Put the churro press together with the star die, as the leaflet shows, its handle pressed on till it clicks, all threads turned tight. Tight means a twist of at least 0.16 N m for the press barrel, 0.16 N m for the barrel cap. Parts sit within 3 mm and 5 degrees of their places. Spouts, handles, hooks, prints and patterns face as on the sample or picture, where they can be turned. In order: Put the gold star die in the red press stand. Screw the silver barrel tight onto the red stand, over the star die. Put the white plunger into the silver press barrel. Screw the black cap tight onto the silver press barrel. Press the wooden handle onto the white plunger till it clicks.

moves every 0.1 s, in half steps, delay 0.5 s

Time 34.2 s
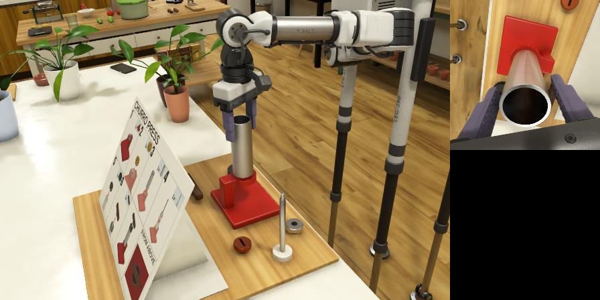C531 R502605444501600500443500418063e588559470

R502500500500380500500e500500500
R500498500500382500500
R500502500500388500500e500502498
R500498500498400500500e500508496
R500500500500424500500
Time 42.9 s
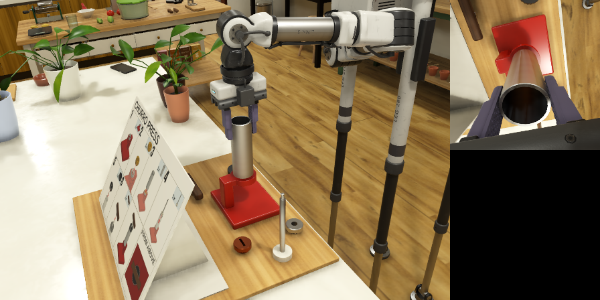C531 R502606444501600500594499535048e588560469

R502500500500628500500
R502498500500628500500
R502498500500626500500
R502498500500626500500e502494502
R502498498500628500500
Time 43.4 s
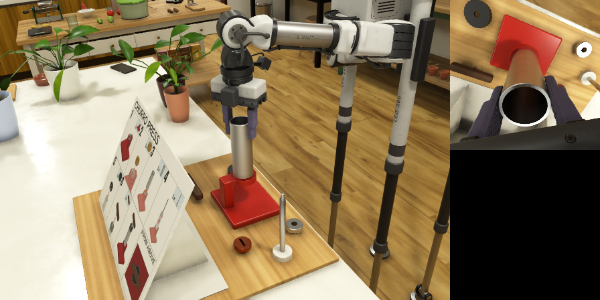C531 R502606444501600500578499438048e587565467

R502498498500628500500
R502498498500628500500e500496500
R502498498500628500500e504486504
R502498498500628500500
R502498498500624498500
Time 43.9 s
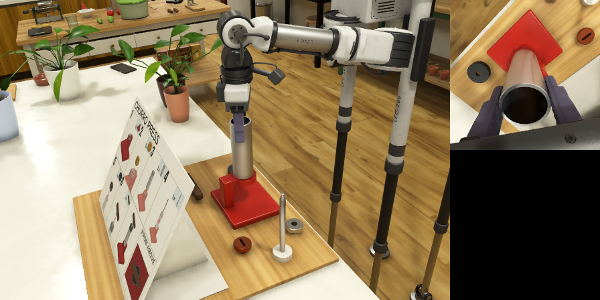C531 R502606444501600500479500402048e587569466

R502498498500616498500e500494502
R502498498500606500500
R502498498500588500500
R502498498498572500500e500500500
R502498498498556500500
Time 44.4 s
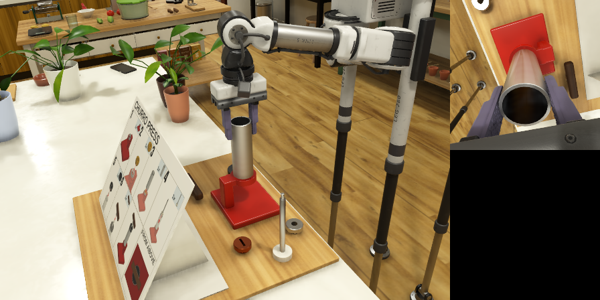C531 R502606444501600500403501476048e587569466

R502498500500544500500
R502498500500526498500
hold
hold
R502498500500502500515
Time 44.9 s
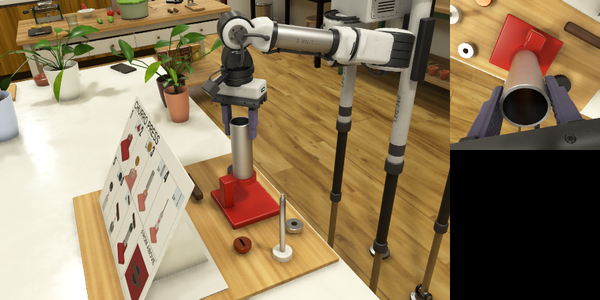C531 R502607443501600499413501550049e587569466

hold
hold
hold
hold
hold
hold
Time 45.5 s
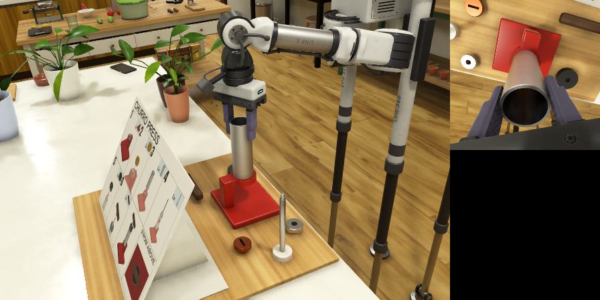C531 R502607444501600500422501563048e587570466

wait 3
R500498500
R500488500
R500472500
R500444498
R502424494500496498500
R510426480502484498500
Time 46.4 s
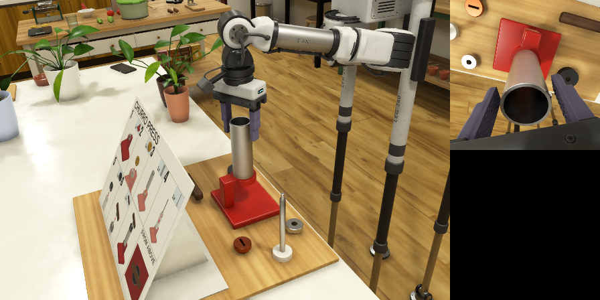C531 R502606444501600500422501563064e587569466

R518448462504468496500
R527484436508450496500
R533518418510436496500
R539540408512426498500
R537546406512424498500
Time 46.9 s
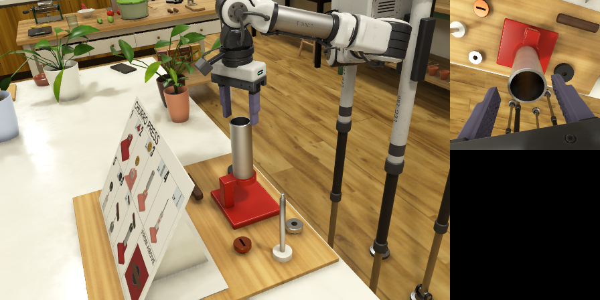C531 R502594443501600500421501562064e585564468

R537546406512424500500
R535546406512426500500
R533548412510430502500
R527544422508436502500
R519538444506452504500
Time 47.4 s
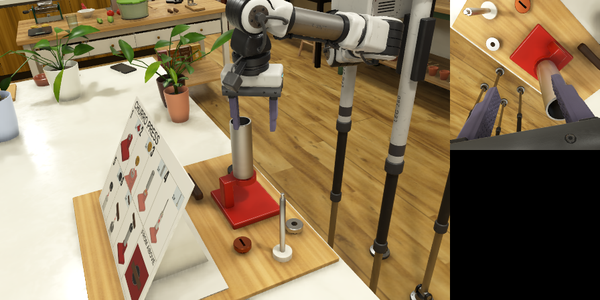C531 R511596422501599510400500509064e580565468

R510530464504468502500
R504520482500482502500
R500510492500490500500
R502504498
hold
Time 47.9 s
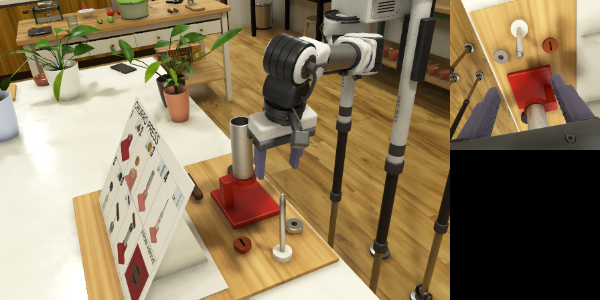C531 R519606403493598517410501456064e572571467

hold
hold
hold
R500508502500500500471
R502520504
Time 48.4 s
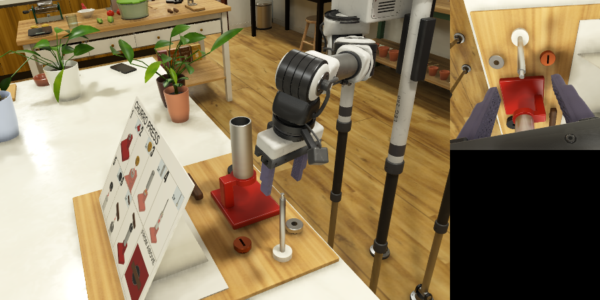C531 R520610400490598517416501445064e568573467

R502542504500500502500
R502558504
R502562502
R500552500
R498534500
R500520500
hold
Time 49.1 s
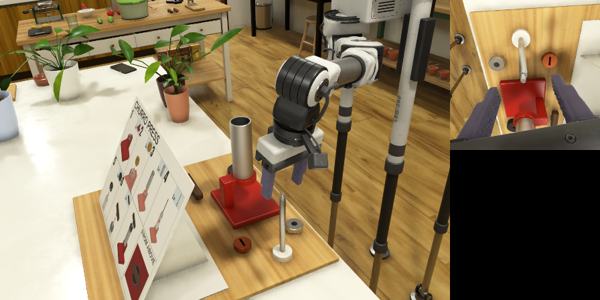C531 R520614400490598517416501445064e573575466

hold
hold
hold
R500500500500500500466
hold
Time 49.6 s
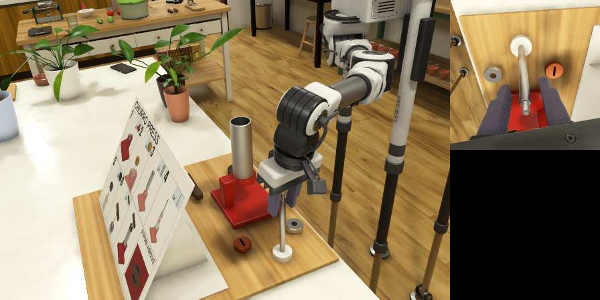C531 R520625401489598517416500445035e578581464

hold
hold
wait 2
R500498500
R500486500
R500470500
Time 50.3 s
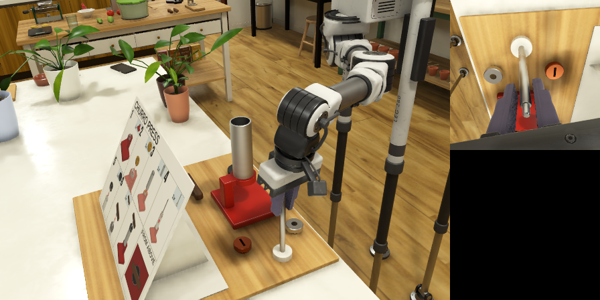C531 R520625400489598517416500445013e578581464

R500440500500496500500
R500414500500488500500
R498394500500474500500
R498386500500462500500
R496384504500456500500
R492386512500454500500
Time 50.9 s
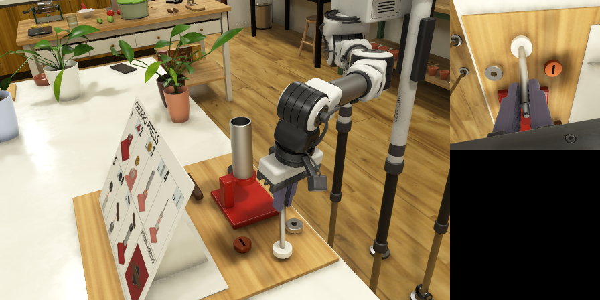C531 R520620400489598517417500445011e576578464

R486390526500454498500
R482394542500454498500
R475406560500454500500
R471420574500452500500
R465436588500452500500
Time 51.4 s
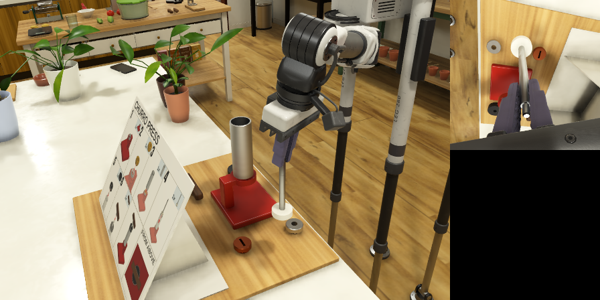C531 R519594401484598513435500424011e570567468

R461448596500454500500e550486503
R459454598500454502500e532506496
R461460596500454502500e516510494
R465472590502456500500e510500500
R469488578502462500500e506502500
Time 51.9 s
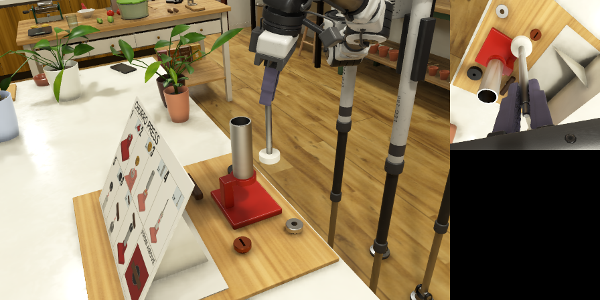C531 R513570414481598505471500404011e576554472

R479510552502472500500e506510496
R488524526500480500500
R496524508500488500500
R498512502500494500500
R500504500
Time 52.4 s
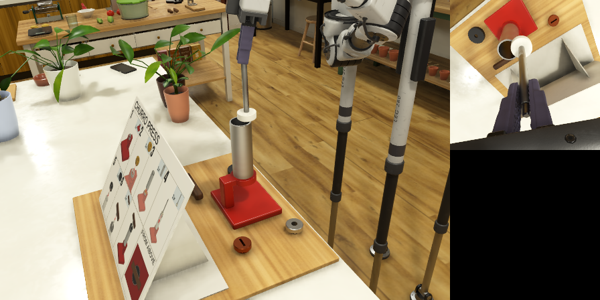C531 R503561440480598497513499401011e584553473

hold
hold
hold
hold
R500506500
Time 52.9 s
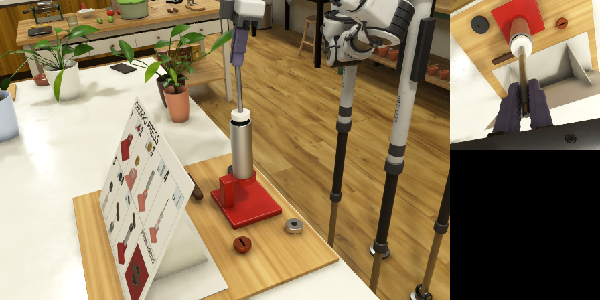C531 R501565444481598495523499403011e586555472

R500512502
R500516500
R500520500
R500530500
R500542500
R500556500
R500570500500500502500
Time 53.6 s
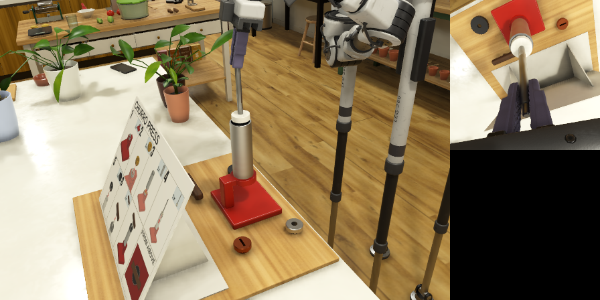C531 R501567444481598495523499403011e587556471

R500578500
R502578500
R500566502502500500500
R500554502
R500534500
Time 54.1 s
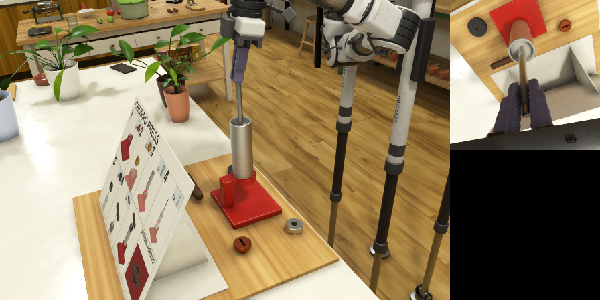C531 R501577444481598495523499403011e591562469

R500520500
hold
hold
hold
R500500500500500500540
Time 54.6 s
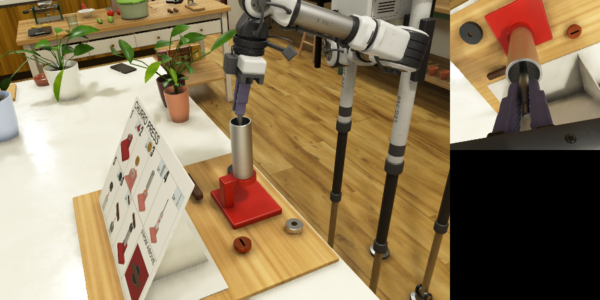C531 R501593444480598495523500403011e595570466

R500500500500500500540
R500500500500500500540
R500500500500500500540
R500500500500500500540
R502500500500500500537
hold
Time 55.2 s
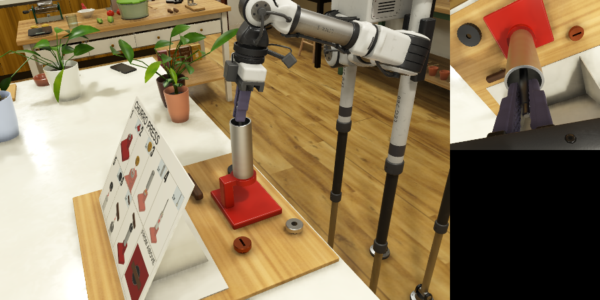C531 R501596444480598495523500403011e595572466

R500500500
hold
hold
hold
R500498500
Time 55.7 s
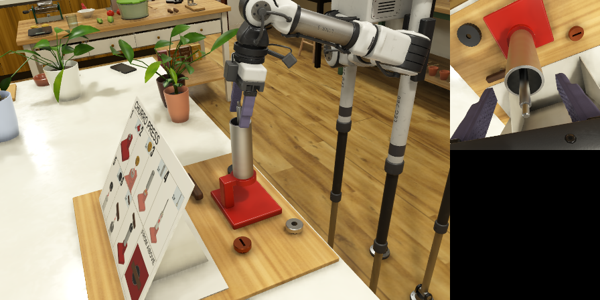C531 R501596444480598495523500403081e596572466

R500496500
R500488500
R504478504
R514468512
R526468522500498500500
R540492536500492500500
R555526545500484498500
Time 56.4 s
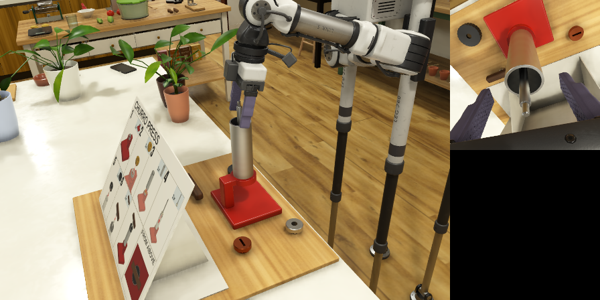C531 R501596444480598495523500403081e595571466

R563552555502468494500
R563564559506452492500
R545574566508444490500
R519580566508442490500e512506502
R483580562508442490500e472504490
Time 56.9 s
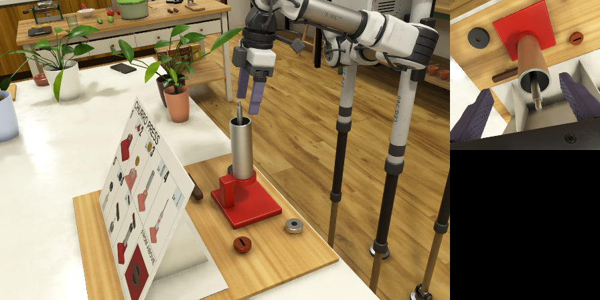C531 R507591449480598494526500404081e600569467

R455576555510442492500
R437574549510442492500
R432576541510442494500
R438582535510444496500
R448590529510446496500
